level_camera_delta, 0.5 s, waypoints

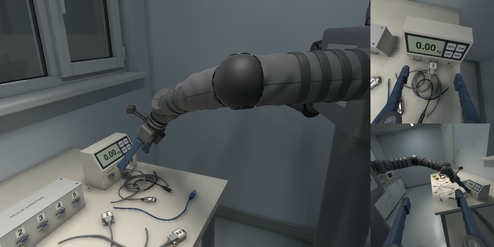R 215 200 1005, -44 10 -89, -89 3 45, 124. L -187 393 790, -53 81 24, 42 0 91, 124. Camera 1290, -1 33 94, 100 3 0

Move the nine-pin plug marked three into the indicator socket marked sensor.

R500500500 L476538512500499500460
